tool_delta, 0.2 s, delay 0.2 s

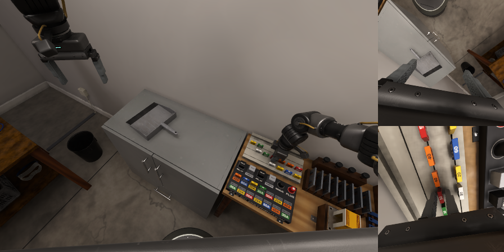R 439 768 394, 0 100 0, -51 0 -86, 21. L -314 299 411, 0 100 0, -100 0 -5, 110. Base. Camera 806, 0 79 62, 100 0 0

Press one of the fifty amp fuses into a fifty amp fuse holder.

R500500499500500500479 B500500500
